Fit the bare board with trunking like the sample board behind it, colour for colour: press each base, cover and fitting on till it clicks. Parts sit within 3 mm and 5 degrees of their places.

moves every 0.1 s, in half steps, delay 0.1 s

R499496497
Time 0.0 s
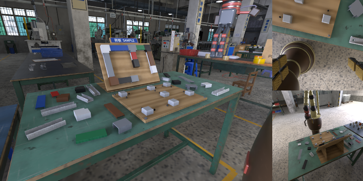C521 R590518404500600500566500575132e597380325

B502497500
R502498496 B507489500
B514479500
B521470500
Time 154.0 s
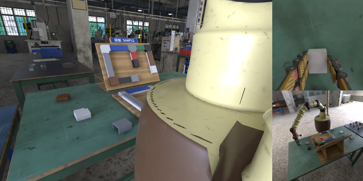C521 R623567477500600500537500407041e585441398

R470432466500526500500
R449462449497540501500
R432484437497552501500
R427492430499560502500
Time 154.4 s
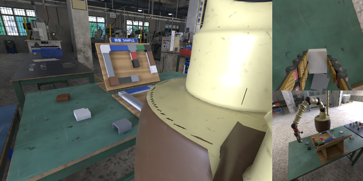C521 R615556469500600500514500401041e580427392

R425496425499564502500
R423494424499564502500
R423496424499562502500
R422498426499562502500
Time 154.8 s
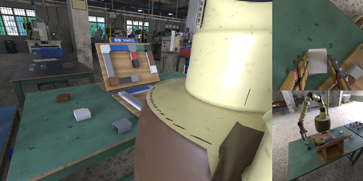C521 R599556454500600501468501405041e572414384

R424502427497562501500
R426504427497562501500
R432510433499556502500
R442512444499546502500
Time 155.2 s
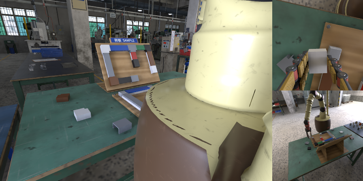C521 R582557438500600500429500429041e563406376

R464514463499530502500
R483514481499516502500
R495512491
R499508497
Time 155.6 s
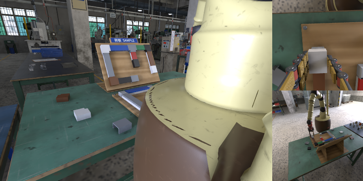C521 R575561432500600500417499444041e559405374

hold
hold
R500496496
hold
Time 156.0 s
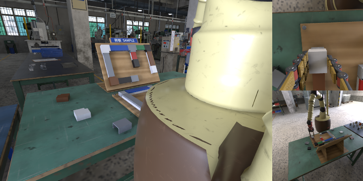C521 R575562432499600500417499444041e560406375

hold
hold
R501500498
R501502498
R500504496500502500500
